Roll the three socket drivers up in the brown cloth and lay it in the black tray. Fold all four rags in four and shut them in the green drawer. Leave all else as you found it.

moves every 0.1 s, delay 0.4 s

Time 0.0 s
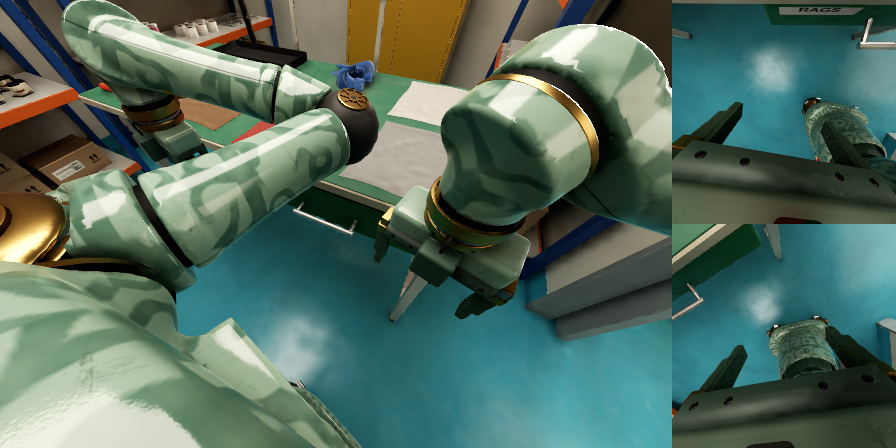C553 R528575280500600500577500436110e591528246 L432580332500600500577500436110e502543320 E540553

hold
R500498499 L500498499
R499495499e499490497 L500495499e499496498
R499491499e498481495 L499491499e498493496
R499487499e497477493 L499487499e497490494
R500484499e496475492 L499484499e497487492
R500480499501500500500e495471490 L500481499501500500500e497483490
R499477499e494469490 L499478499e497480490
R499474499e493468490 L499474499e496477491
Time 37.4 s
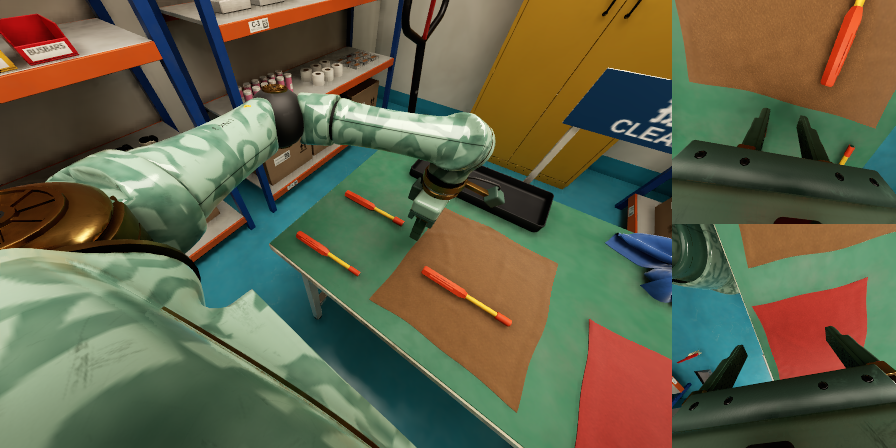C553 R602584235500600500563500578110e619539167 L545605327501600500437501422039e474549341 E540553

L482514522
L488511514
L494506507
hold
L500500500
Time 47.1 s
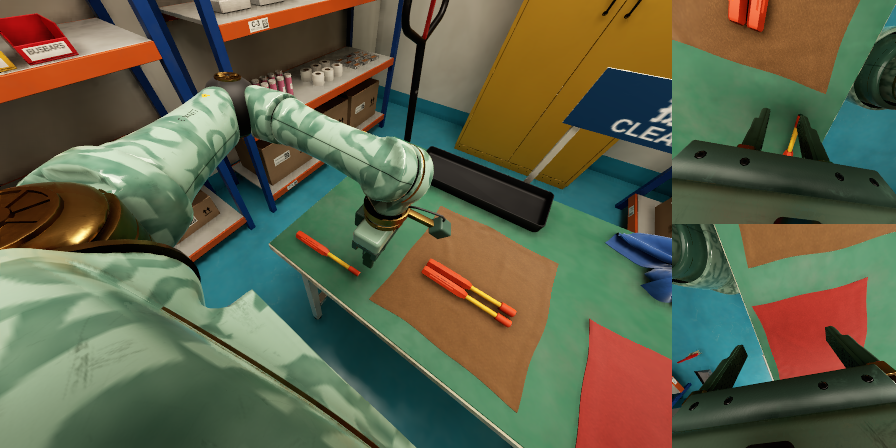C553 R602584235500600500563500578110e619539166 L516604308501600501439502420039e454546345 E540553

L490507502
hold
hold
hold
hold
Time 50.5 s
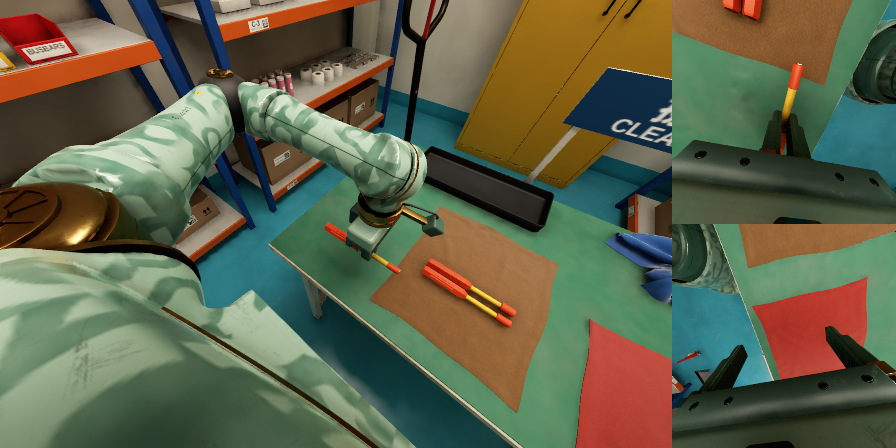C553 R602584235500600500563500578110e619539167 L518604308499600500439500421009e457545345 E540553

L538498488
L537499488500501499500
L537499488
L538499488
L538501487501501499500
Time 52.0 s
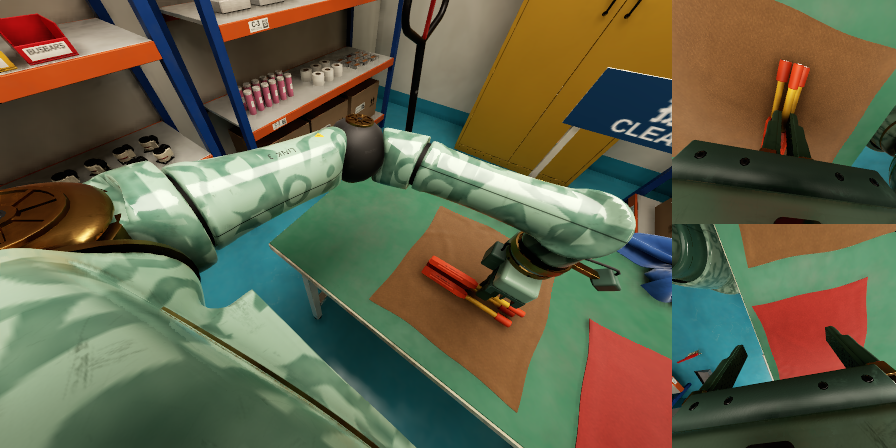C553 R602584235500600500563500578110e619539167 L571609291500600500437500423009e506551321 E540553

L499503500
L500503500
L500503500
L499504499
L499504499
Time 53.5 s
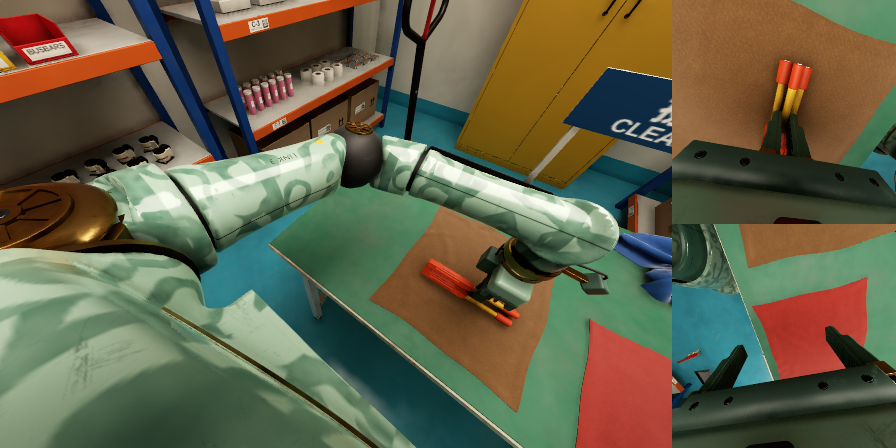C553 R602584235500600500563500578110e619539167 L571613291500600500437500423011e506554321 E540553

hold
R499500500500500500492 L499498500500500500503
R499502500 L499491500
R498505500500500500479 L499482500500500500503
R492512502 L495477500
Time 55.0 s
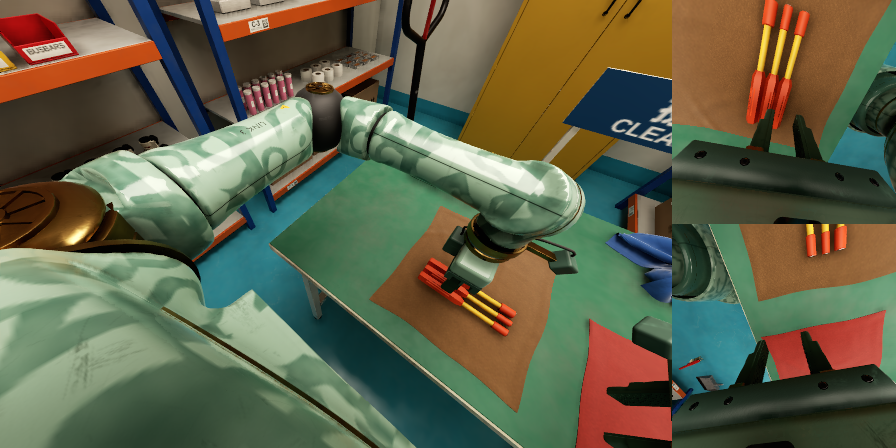C553 R586596244500600500563500578047e622545181 L551602293501600500437500423029e493546333 E540553

R479524511 L473522489
R485520509 L480521491
R490514505 L487515493
R495506502 L494507496
R498501500500500500497 L498502498
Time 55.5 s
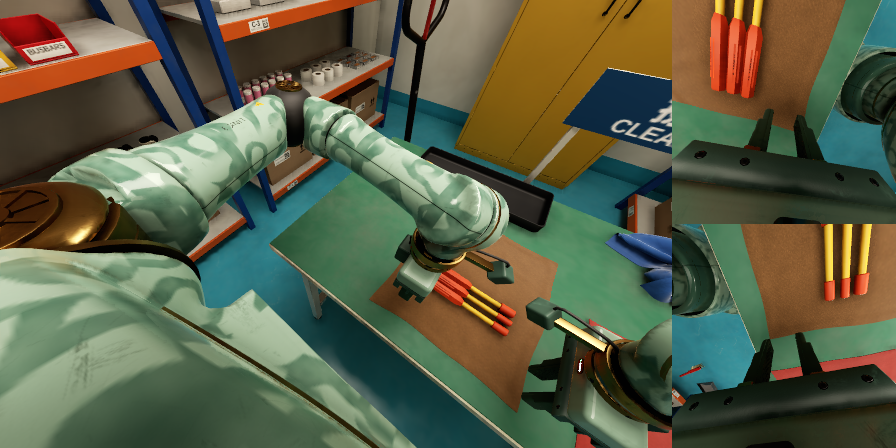C553 R573607253500600500563500577033e621552199 L533607291500600500437500423030e481547339 E540553

hold
hold
hold
hold
hold
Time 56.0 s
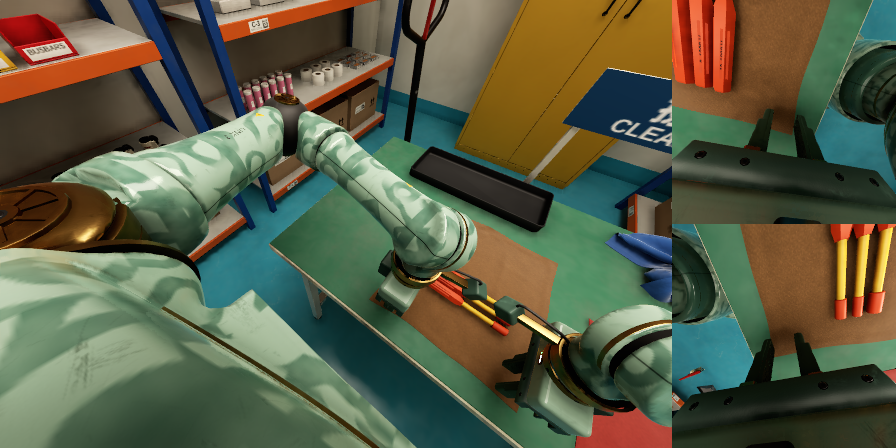C553 R569612255500600500563500577030e619557204 L528612288500600500437500423030e478552339 E540553

R500502500 L500502501
R501505501 L500505501
R501507501 L500507501
R500508501501500501500 L501508502
R500507500 L501507502500499499500
R500505500 L500505501
R500502500
hold
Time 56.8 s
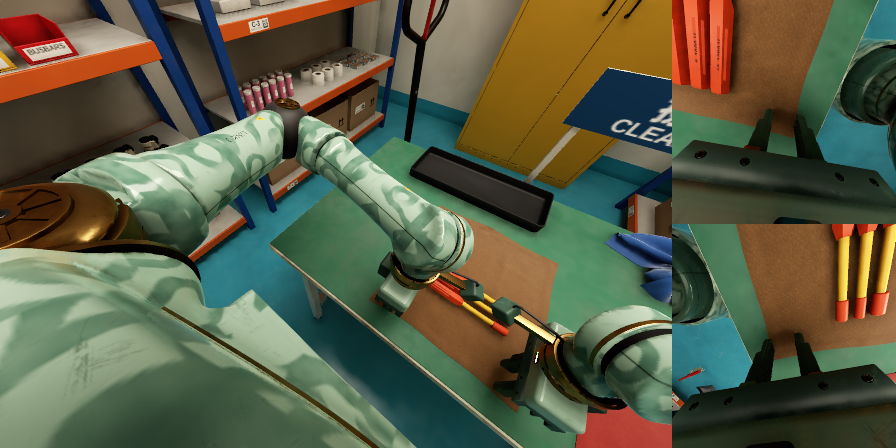C553 R570615255500600500563500577030e619558204 L528615289500600500437500423030e478554339 E540553

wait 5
R499500500 L500500499
R499501500 L500501499
R499502499 L500502500
R500502499 L500503500
R500502500 L499502500
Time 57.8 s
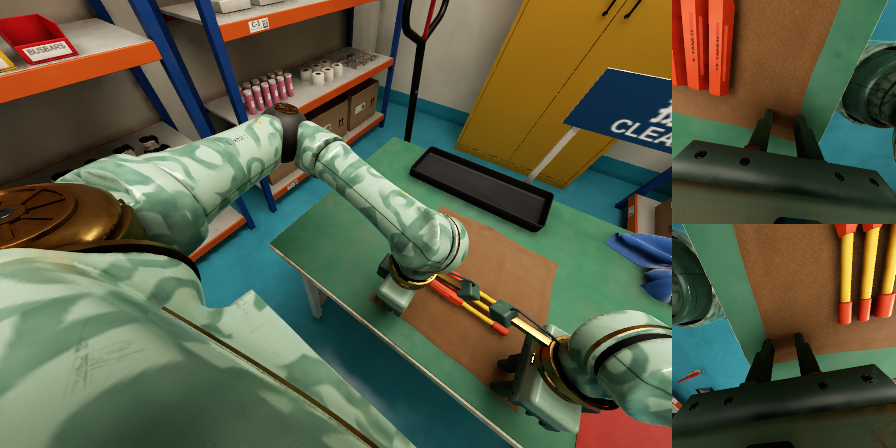C553 R570617255500600500563500577030e619560203 L528617289500600500437500422030e477556339 E540553

R500502500 L499502500
R500502500 L500502500
R500502500
R500502500
R500503500
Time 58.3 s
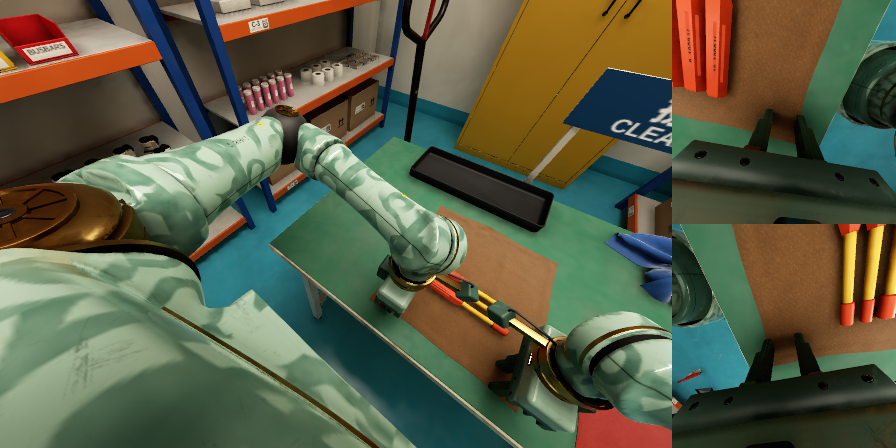C553 R570618255500600500563500577030e619561203 L528618289500600500437500422030e477556339 E540553

R500502500500500500496 L499502500500500500495
hold
L500502500
hold
R500502500500500499495 L500502500500500500496
hold
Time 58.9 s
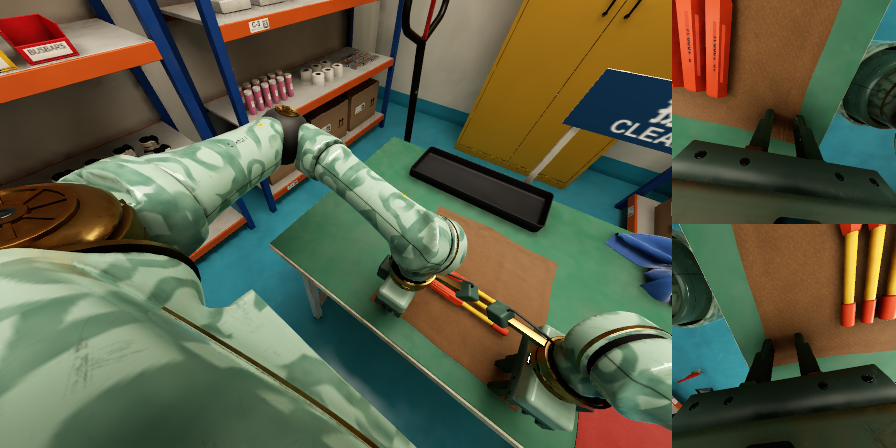C553 R570619255499600500563500577026e619561203 L529618289500600500437500422025e477557339 E540553

R500502500500500500500 L500502500500500500497
hold
R500502500500500500495 L499502500500501500497
hold
L499502500500500500500
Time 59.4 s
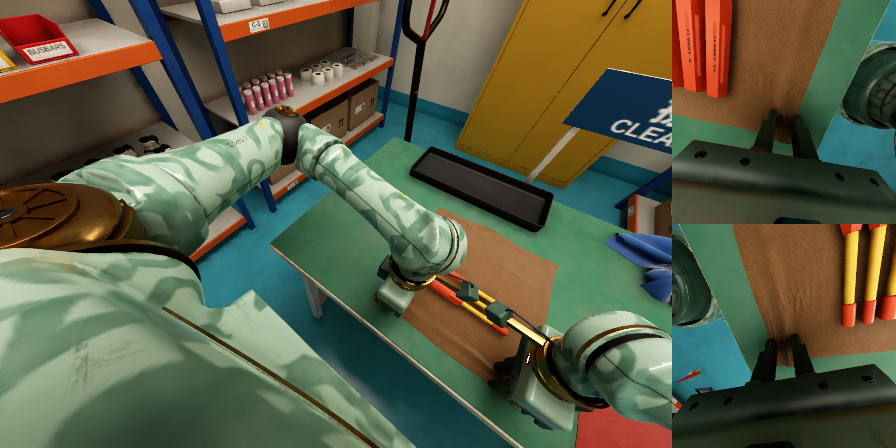C553 R570618255500600500563500578021e619561203 L529618289500600500437500422022e477557339 E540553

hold
R500502500500500500496 L500503500500500500496
hold
L500502500
hold
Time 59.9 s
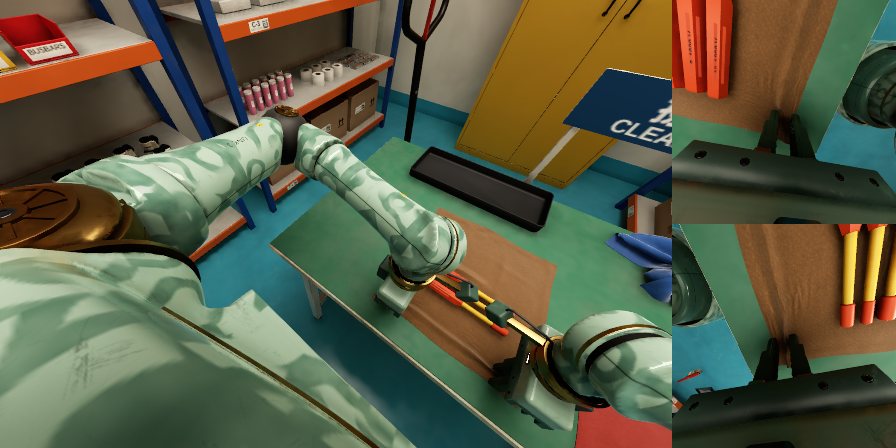C553 R570618255500600500563500578016e619561203 L529618289501600500437500422016e477557339 E540553

R501502499500500500494 L499502500500500500494
R501502499500500500494 L499502500500500500494
R500502499
hold
hold
L499502500500500501490
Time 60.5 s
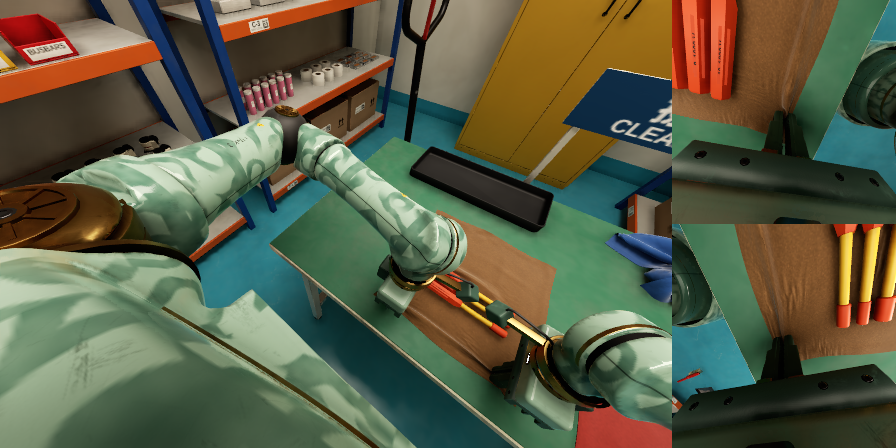C553 R570618255500600500563500578003e619561203 L529618289501600500437500422006e477557339 E540553

hold
hold
hold
hold
hold
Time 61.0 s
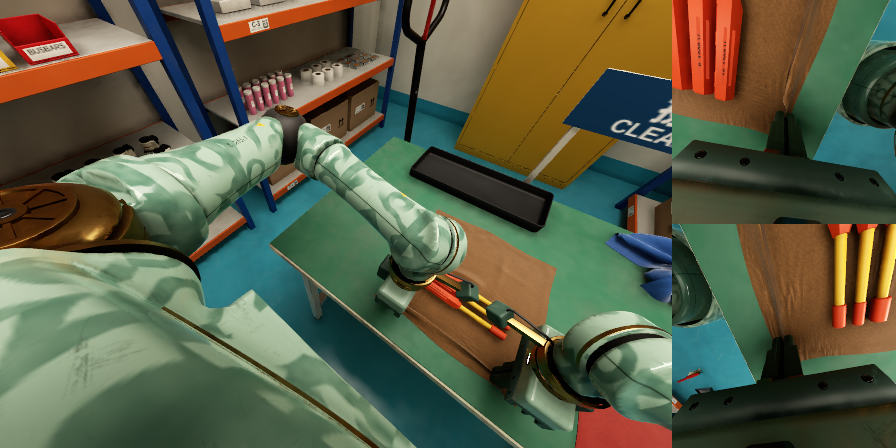C553 R570618255500600500563500578003e619561203 L529618289500600500437500422002e477557339 E540553

hold
R500503499
hold
R500502499
hold
hold
hold
hold
L499502500
hold
R500503499
hold
R500502499
hold
hold
hold
hold
hold
hold
R500503499
hold
R500502499
L499503500
hold
L499502500
hold
hold
hold
hold
hold
R500503499
hold
R500502499
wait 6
R500503500
L499503500
hold
hold
R501498500 L499498500
R501493500498500501500 L500494501498500502500
R502487501496500503495 L501488502496500504500
R503483503495500504500 L502484503495500505500
R504483505493500505500 L503483505494500506500
R505484506492500506500 L504484506493500506500
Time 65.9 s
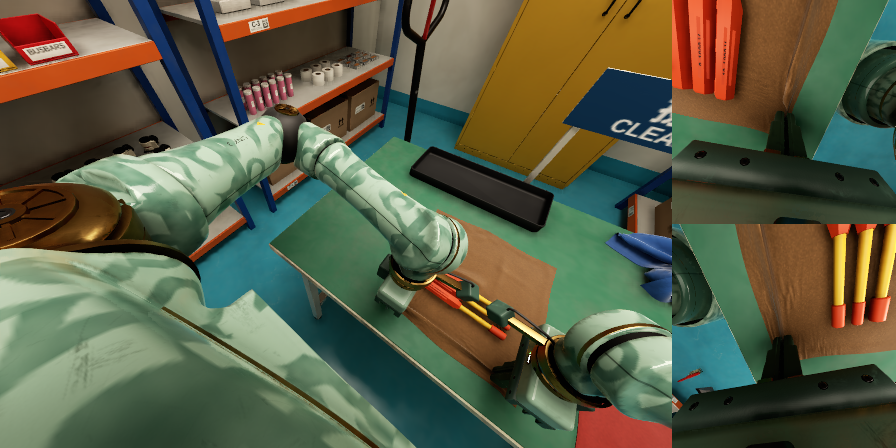C553 R570618255499600500563501578003e619561203 L528617289500600499437499422002e477556339 E540553

R506485507491500507500 L506485507492500507500
R507486508491500507500 L507486508491500507500
R508488509491500507500 L508488510491500507500
R508490510491500507500 L508490511492500507500
R509492511491500507500 L509492511492500507500
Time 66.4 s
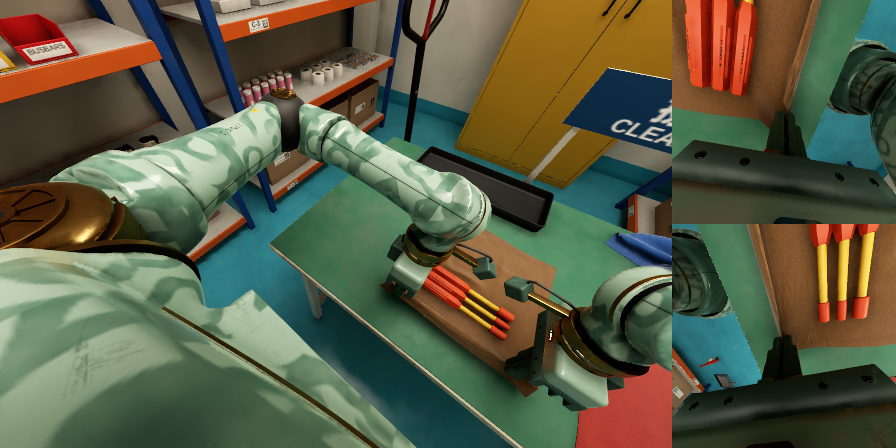C553 R572609258490599488562516577002e620554206 L530609292490599487438484423002e477551340 E540553

R510494511491500507500 L509494511491500508500
R510496512491500507500 L510496512491500508500
R510497512491500507500 L510498512492500507500
R510499512491500506500 L509500512492500507500
R509502512492500506500 L509502512492500507500
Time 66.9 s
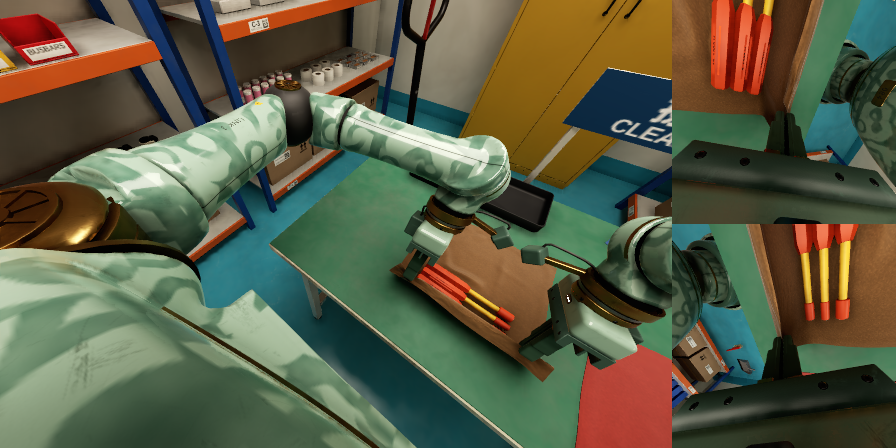C553 R576604263476593471559538572002e619549213 L535603297477593471441463428002e480547339 E540553

R509504511492500506500 L509504511492500507500e518509489
R508505509493500506500e490509517 L509504509492500507500e516532484
R507504506496500503500e493509510 L505504507495500505500e509536486
hold
R500500499500500500500
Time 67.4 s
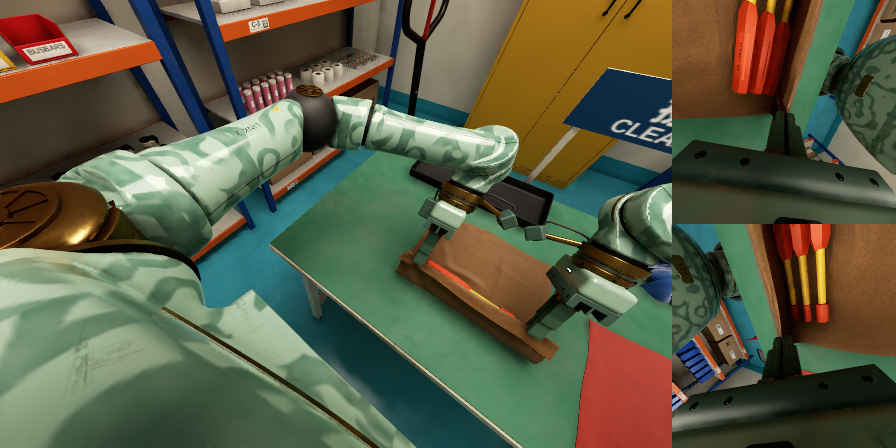C553 R582604270464583456552556564002e615548223 L540603304464582456448443436002e488548335 E540553

hold
hold
hold
R502501501 L501501501
R503502503500500499500 L502503503501500499500
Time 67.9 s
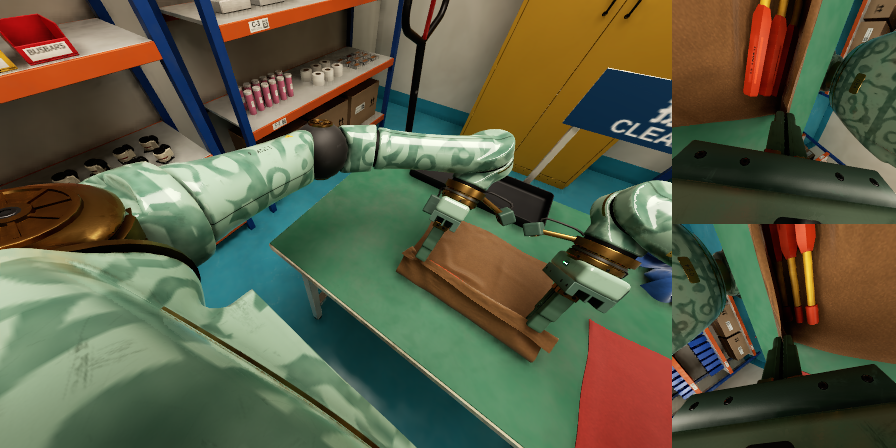C553 R584605272460578452550562561002e612550228 L543605307460578451451437440002e493558330 E540553

R504504506 L504505505502500499500
R505506507501500499500 L505506507502500499500
R505507506 L505506507502500499500
R505507506 L504507506
R504507506500499499500 L504508505501500499500
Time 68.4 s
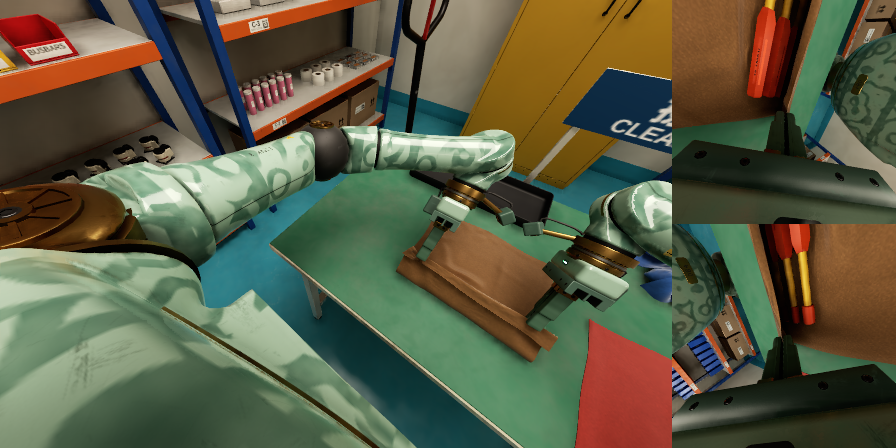C553 R585606274461579452550562561002e611551229 L543606308461578452450438439002e493558330 E540553

R504507505 L505508505
R503506503 L503506504
R502504502 L502504503
R501502501
hold
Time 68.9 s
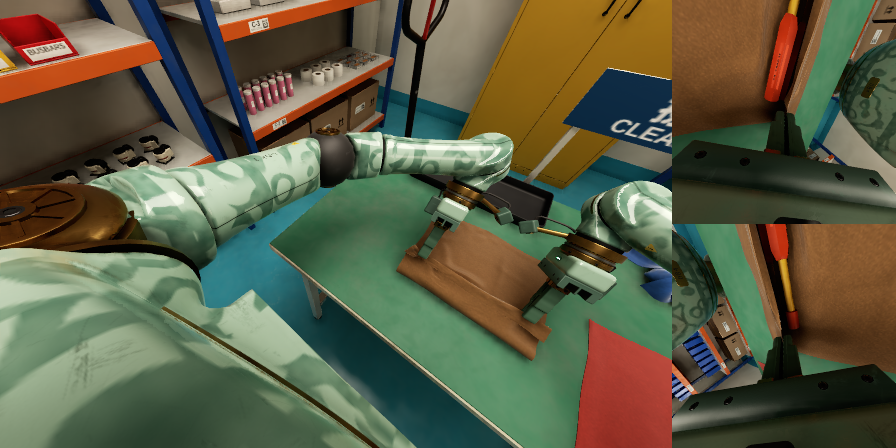C553 R588610277462579453550561561002e609553232 L546610311462580453450440438002e496560328 E540553

hold
hold
R500499500500500500510 L499500500500500500510
R500499500500500500508 L499500500500500500508
hold
L500499499
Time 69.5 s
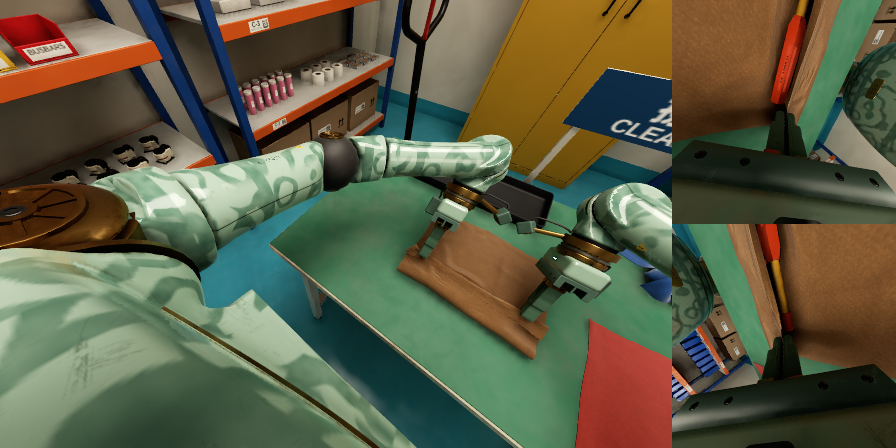C553 R589612278462580453550561562002e608554234 L547611312462580454449440438002e497561326 E540553

R499500499
hold
hold
hold
R503499504501500499500 L503500504501500499500
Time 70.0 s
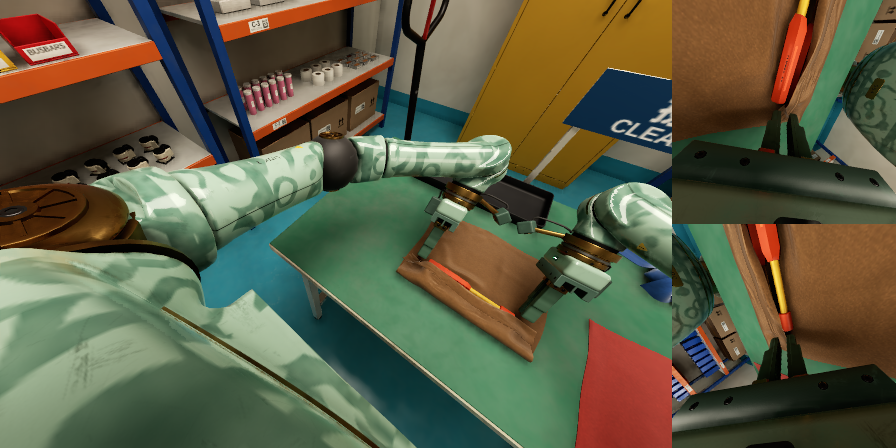C553 R589612278462580453550561562010e608554234 L547611312462580454450440438010e497561326 E540553

R507500509502500498503 L507500509502500498500
R511500514504500497500 L512500513503500497500
R513500517505501496504 L514500516504500496506
R514498518508501494500 L515499517507500494500
R513497518511500492505 L515497517510500492505
R514494517512499490500 L515494517512500490500
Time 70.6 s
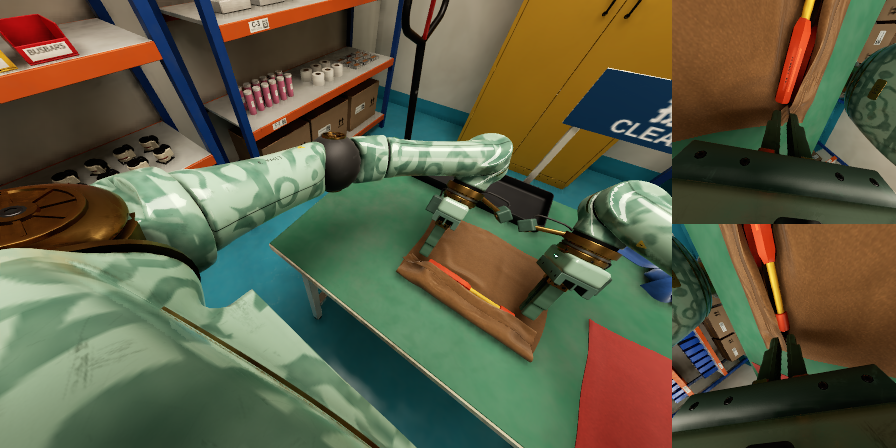C553 R590612280463581454551559562013e607554235 L549611314463581455449441437010e498560325 E540553

R514491517512500490504 L515492516513500489505e494501505
R514492517513500490500 L515493517513500490500e494503503
R514495517513500490500 L515496517512500490500
R514499518511500491500 L516500517511500490500
R516502520510500491500 L516503519511500491500
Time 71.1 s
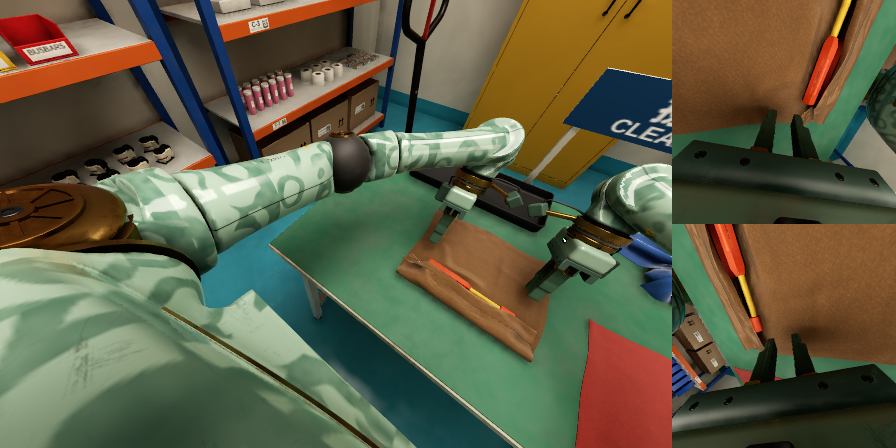C553 R598611290474591467558542570022e606553236 L557610323473590467443457430021e501558323 E540553

R515505520510500492500 L516505519510500492500
R514507518510500493500 L515506518510500492500
R511506514508500494500 L512506514508500493500
R507505509505500495500 L507505509505500496500
R503503504 L503503504502500498500
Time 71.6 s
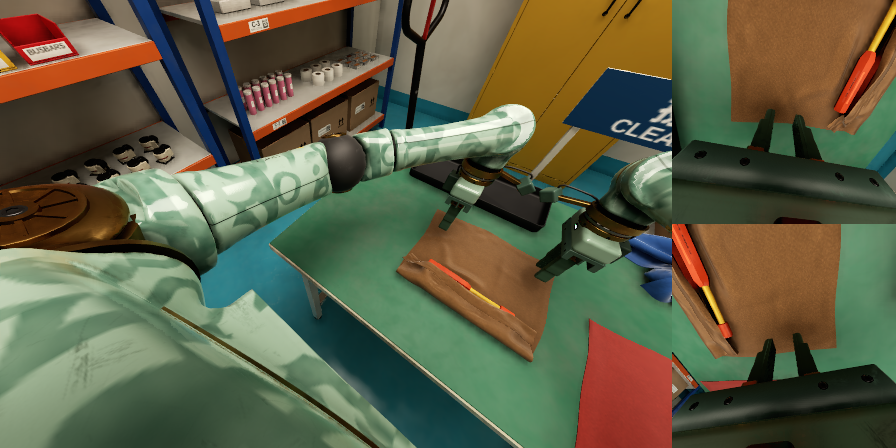C553 R606609300491599488563515576026e607554235 L565609333491599488438485423026e500560324 E540553

L501501501501500499500
R500499500501500500500
hold
hold
R496497494500500500496 L495497495500500500495
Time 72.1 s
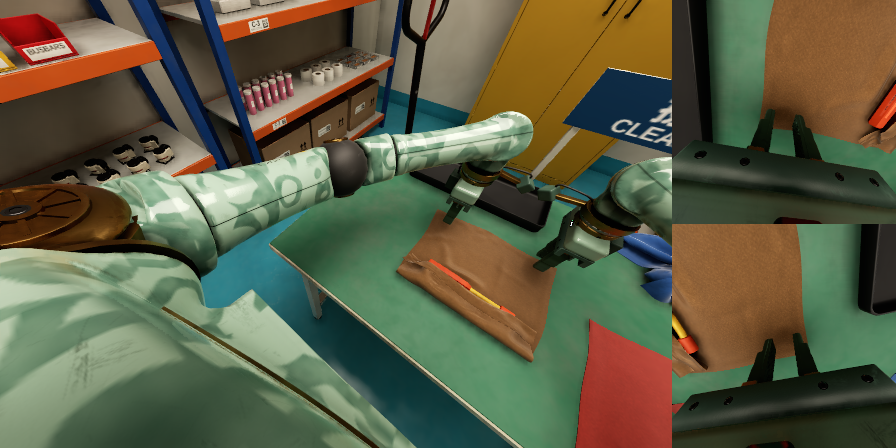C553 R612612306500600499563500577026e606556235 L570612340500600499437499422026e501561323 E540553

R492494488500500500487 L489494490500500500487
R488491481 L484491484
R486491477499500500494 L481490481500500500494
R485492475 L479491479
R484493475499500501495 L478493479499500501495
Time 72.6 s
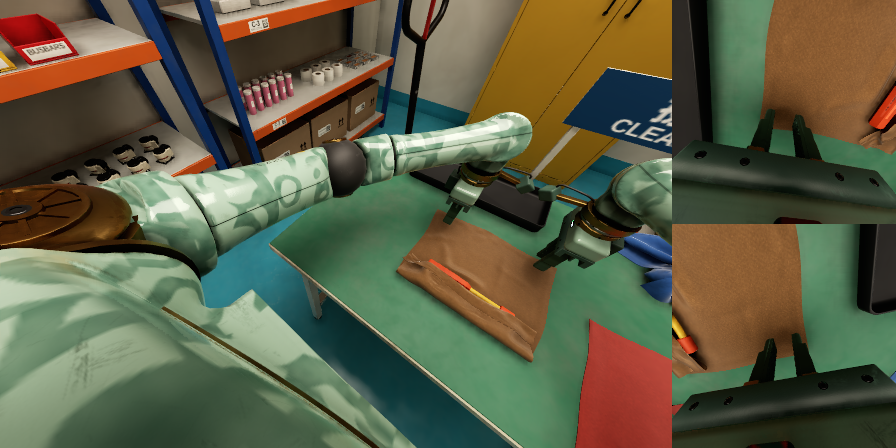C553 R611612306500600500563500577022e607556234 L570612339500600500437500422023e499562324 E540553

R483496474 L479496479
R483499474 L479498479
R482500474 L479499478
R482501475 L480500479
R482502475 L480501479
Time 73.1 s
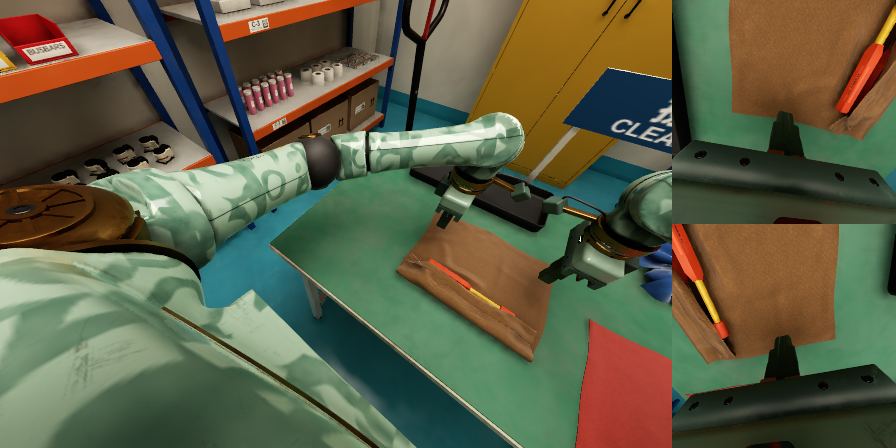C553 R604607294500600500563500577000e614555223 L560608330500600501437501422000e489564331 E540553

R482503475 L480503480
R484507477 L482506481
R486510481 L485509484
R491512489 L492511491
R497512496 L497511497e497512496
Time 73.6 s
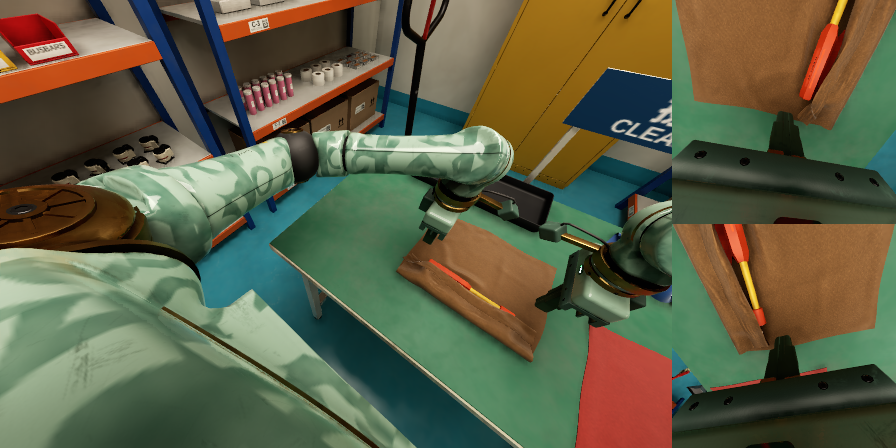C553 R594608281500600500563500577000e618554213 L549608319500600501437501422000e480564335 E540553

R500508499 L499508499
hold
hold
R499499500
hold
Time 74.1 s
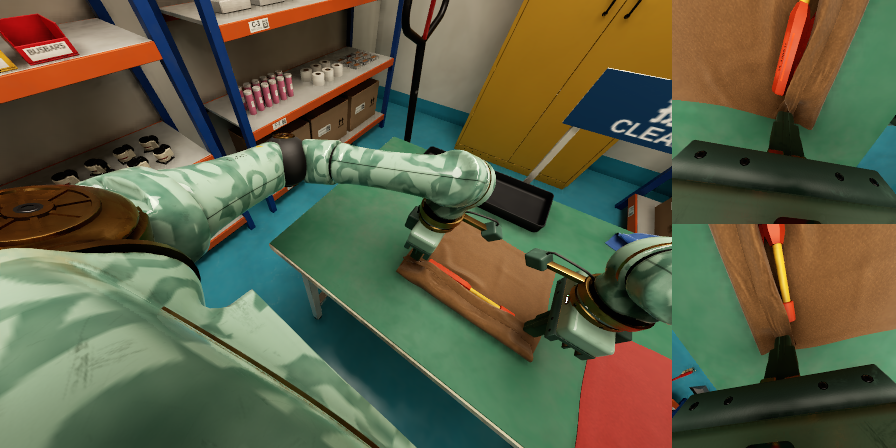C553 R589613273500600500563500577000e619557208 L543613312500600500437500422000e476568335 E540553

R500501500 L500501500
R500503500501500500500 L500503500
R500506500 L500505500
R500507500 L500506500
R499505500 L500505500500500499500
R499503500 L500504500
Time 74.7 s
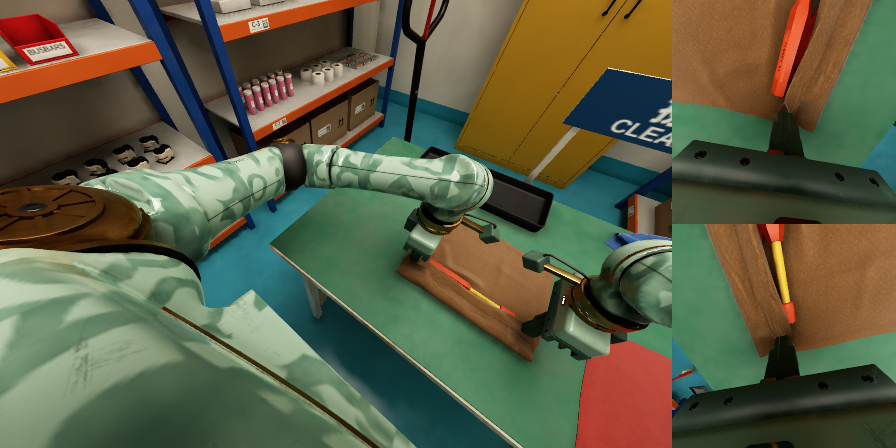C553 R589614273500600500563500577000e618558208 L543614312500600500437500422000e476569335 E540553

R500502500
hold
hold
hold
hold
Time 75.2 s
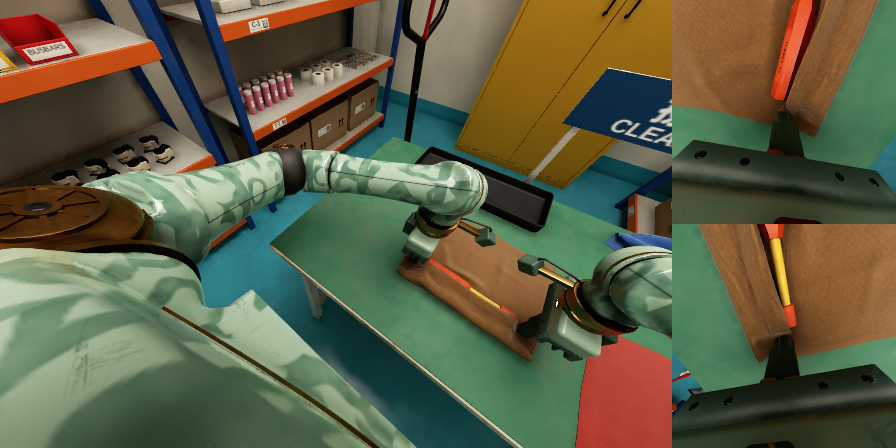C553 R589617273500600500563500577000e618560208 L543617312500600500437500422000e475571334 E540553

L500500499
R500500500
L500501500
R499501500
hold
L499500499
R500500499 L499501499
R501500500 L500501501
R502500502 L502500503
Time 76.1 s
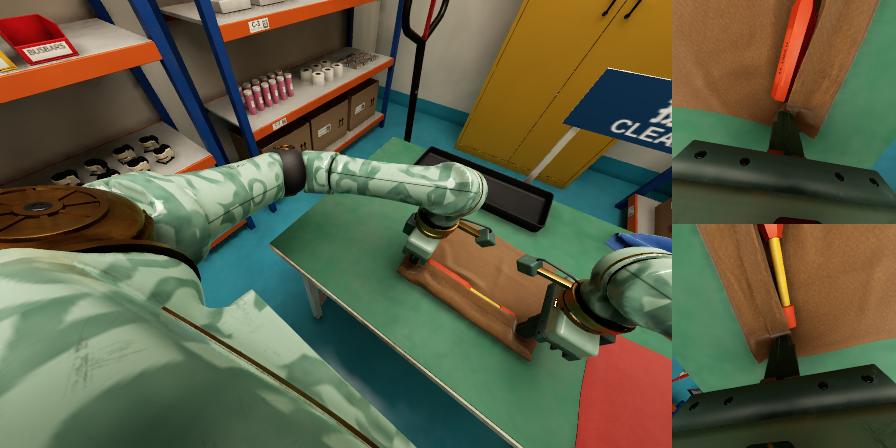C553 R589618273500600500563500577000e618560208 L544617312500600500437500422000e475571334 E540553

R503500504 L503500504
R504500504 L503500505
R504500504 L503500505
R504500504 L503500505
R504500504 L503500504
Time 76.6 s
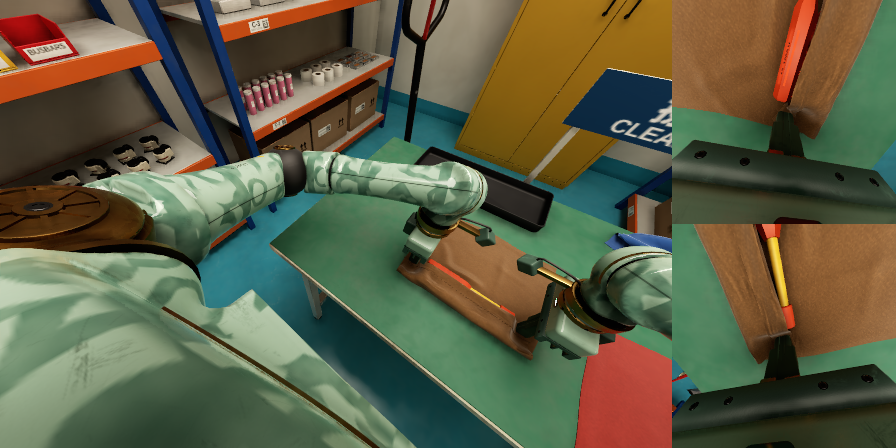C553 R589618274500600500563500577000e618560208 L544617313500600500437500423000e476572334 E540553

R504500504 L503500504
R503500503 L503500504
hold
hold
R500500500
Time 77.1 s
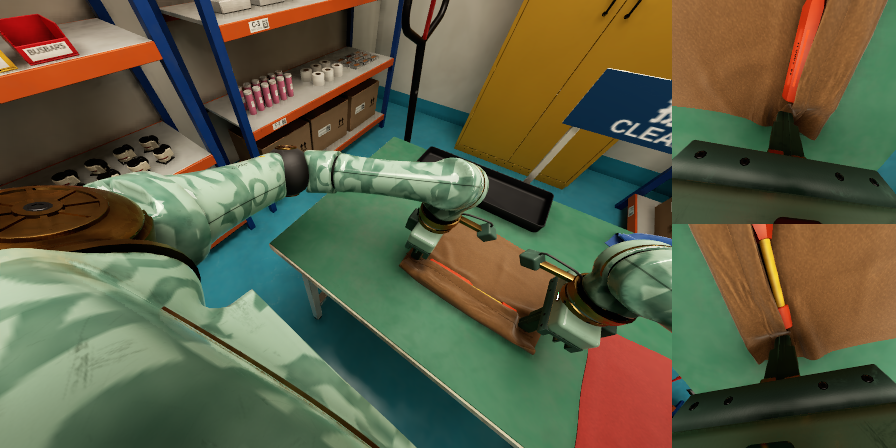C553 R592618276500600500563500577000e618560209 L546617316500600500437500422000e476571333 E540553

hold
R500497500 L500497500
R500490500 L500491500
R502483502500500500510 L501484502500500500510
R505480506500500500508 L504480505500500501508
R509482513500500500513 L510483511500500501503
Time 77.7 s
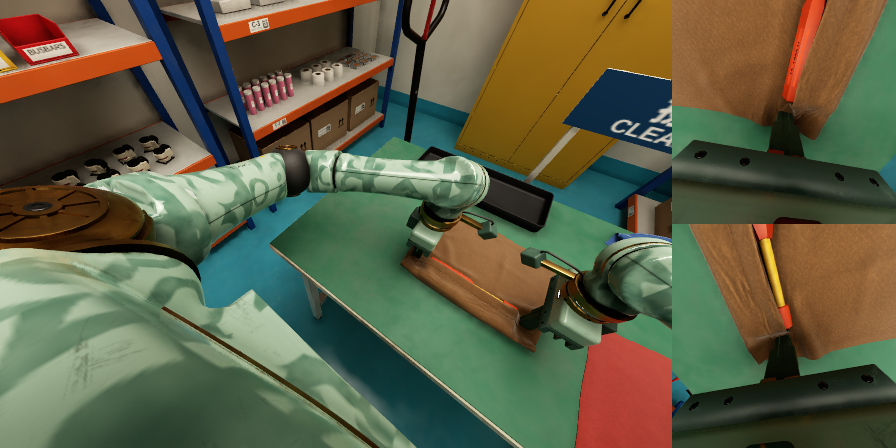C553 R592618277500600500563500577000e617560210 L546617317500600500437500422000e477571333 E540553

R513490519 L516490515
R516495523500500499505 L518495518500500500506
R517497525 L519496519
R517497525500500500506 L520497520501500499506
R517498524 L520498520
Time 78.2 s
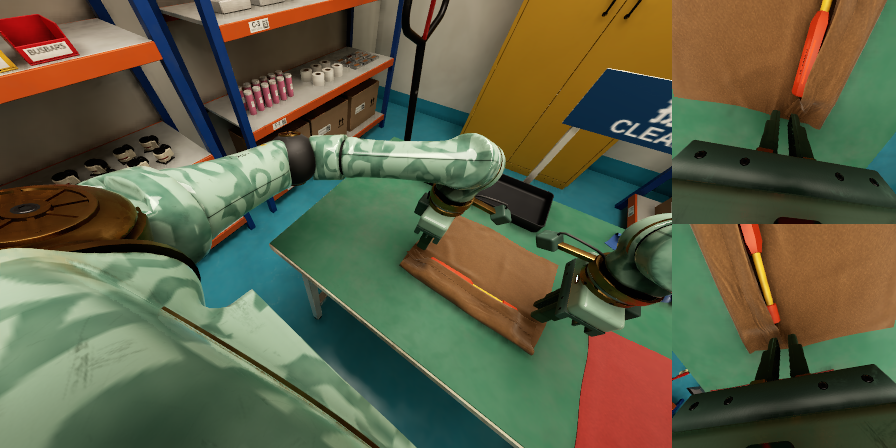C553 R596610281500600500563500577013e618555212 L550610320500600500437500422013e480565335 E540553

R517499524 L520499520
R517500524 L520500520500500500500
R517502525500500500500 L520502521
R517504525 L520505521500500500500
R516506524500500500500 L521506521
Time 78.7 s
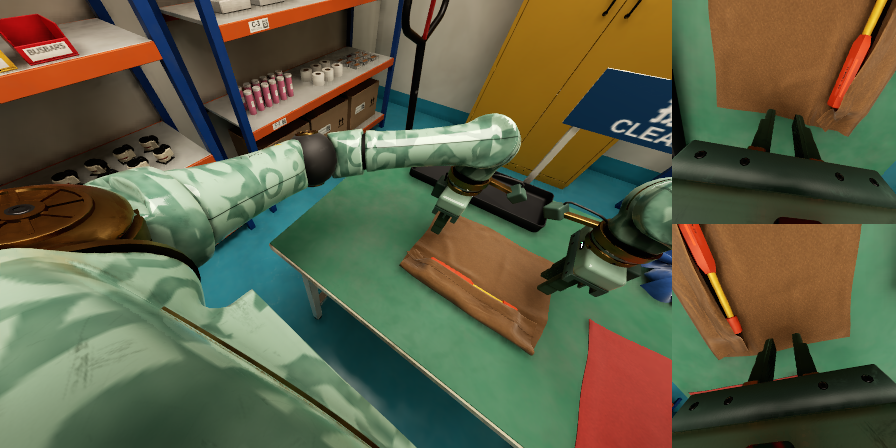C553 R605609294500600499563501577024e614555222 L560608331500600500437499422025e488563331 E540553

R516508523 L520507521500500500500
R514508520500500500500 L518507518
R510506515 L513506514
R506503509 L506503509502500500500e527480470
Le513489484
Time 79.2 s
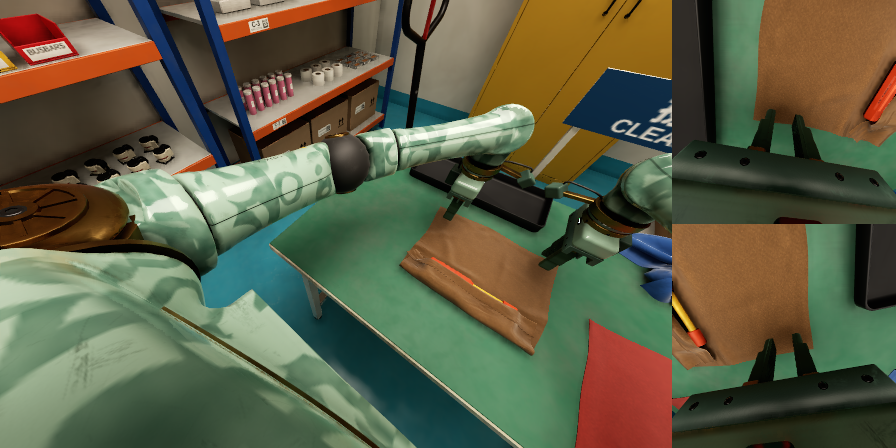C553 R614611307498600498563502577024e606555236 L571610342499600498437497422025e501559323 E540553

hold
hold
L500500500
R499500499 L500500499
R498500498 L500500498e495505505 B501500500
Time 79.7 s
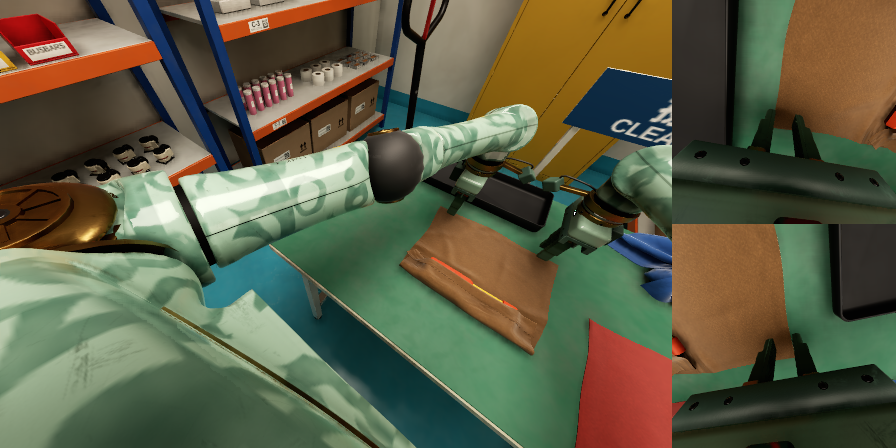C553 R618613313498600498563503577024e598554245 L575613347498600498437497422025e516549309 E540553

R498500497 L498500497e488512513 B503500500
R497499496 L497500496e485515517 B505500500
R496499495 L496500495e485514515 B507500500
R495500494 L495500493499500500500 B508500500
R494500493 L494499493 B508500500
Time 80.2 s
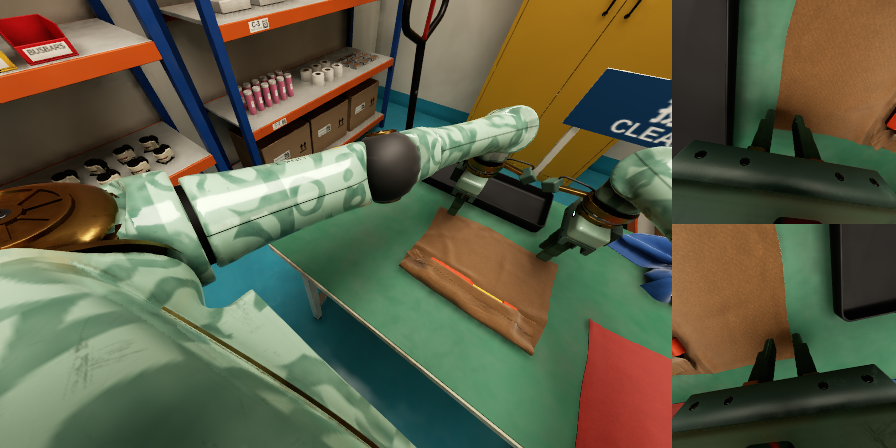C553 R618613313498600498563502577024e598554245 L576613347498600498437498422025e515550310 E540553

R493500492 L493500492 B509500500
R493499492 L493499492 B510500500
R494499492 L493500491 B511500500
R493500491 L493500491 B511500500
R493499491 L493499492 B510500500
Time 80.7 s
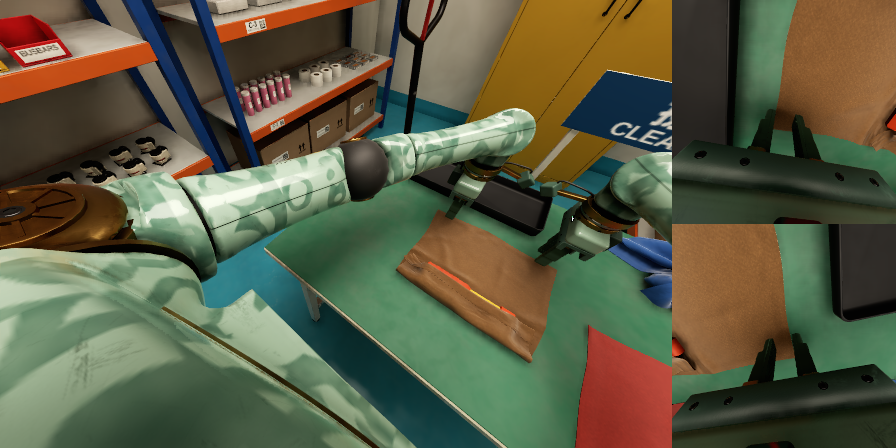C553 R615614310499600498563502577024e602556240 L573613344498600498437497422025e507557317 E540553

R493499492 L493499492 B510500500
R494499492 L493499492 B510500500
R494500493 L494500493 B509500500
R495500494 L495500494 B508500500
R495499494 L495499494 B507500500
